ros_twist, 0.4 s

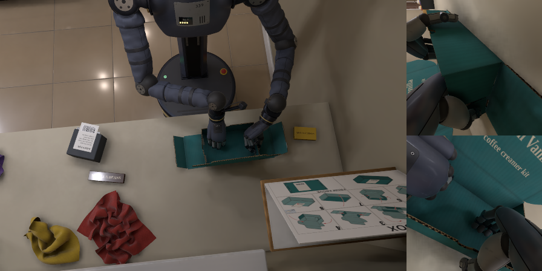R 494 74 22, -11 2 -99, 99 -3 -11, 57, tips 15 11 125, 21 84 126, 4 83 125, -13 82 122, -27 85 110. L 569 216 29, 77 12 -62, -4 99 14, 0, tips 13 -39 123, 23 -52 125, 2 -49 123, -10 -43 56, -22 -42 51. Base. Camera 801 -30 1279, -24 3 -97, 10 100 0

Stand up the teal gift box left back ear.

right_twist: {linear: {x: 0.001, y: -0.002, z: 0.001}, angular: {x: -0.01, y: -0.01, z: 0.02}}
right_gripper: {position: 0.038}
right_thumb: {thumb_x: 0.000, thumb_y: 0.035, thumb_z: -0.006}
right_index: {index_x: 0.002, index_y: -0.029, index_z: -0.003}
right_middle: {middle_x: 0.000, middle_y: -0.010, middle_z: -0.005}
right_ring: {ring_x: 0.000, ring_y: -0.011, ring_z: 0.000}
right_little: {little_x: 0.000, little_y: -0.012, little_z: 0.000}
left_twist: {linear: {x: -0.011, y: 0.013, z: -0.004}, angular: {x: 0.00, y: -0.21, z: 0.14}}
left_gripper: {position: 0.000}
left_thumb: {thumb_x: 0.000, thumb_y: 0.000, thumb_z: 0.000}
left_index: {index_x: 0.000, index_y: 0.000, index_z: 0.000}
left_middle: {middle_x: 0.001, middle_y: -0.004, middle_z: 0.003}
left_ring: {ring_x: 0.000, ring_y: 0.000, ring_z: 0.000}
left_little: {little_x: 0.000, little_y: 0.000, little_z: 0.000}
cmd_vel: {linear: {x: 0.000, y: 0.000}, angular: {z: 0.000}}
